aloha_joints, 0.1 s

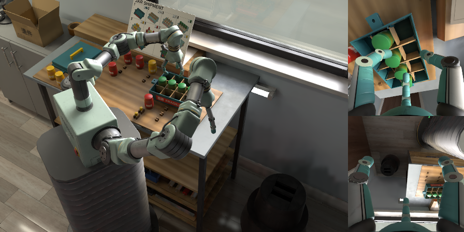R joints -23 132 55 96 -97 134 81, 377 -319 1274, 0 0 -100, 0 100 0, 142, tips 0 -82 147, 71 41 147, -71 41 147. L joints 92 33 -80 70 -136 125 32, 605 248 1010, 0 0 -100, 78 63 0, 69, tips 0 43 147, 37 -21 147, -37 -21 146. Torso joints 357. Base. Camera -235 -1147 2340, 36 60 -72, 85 -53 -2
[1.608, 0.570, -1.401, 1.218, -2.379, 2.184, 0.561, 0.49, 0.000, 0.043, 0.147, 0.037, -0.021, 0.147, -0.037, -0.021, 0.146, -0.396, 2.301, 0.963, 1.678, -1.699, 2.339, 1.411, 1.00, 0.000, -0.082, 0.147, 0.071, 0.041, 0.147, -0.071, 0.041, 0.147, 0.357, 0.000, 0.000, 0.000]

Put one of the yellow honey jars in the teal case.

[1.624, 0.699, -1.434, 1.241, -2.345, 2.162, 0.410, 0.49, 0.000, 0.042, 0.147, 0.037, -0.021, 0.147, -0.037, -0.021, 0.146, -0.397, 2.301, 0.963, 1.678, -1.699, 2.339, 1.411, 1.00, 0.000, -0.082, 0.147, 0.071, 0.041, 0.147, -0.071, 0.041, 0.147, 0.357, 0.000, 0.000, 0.000]
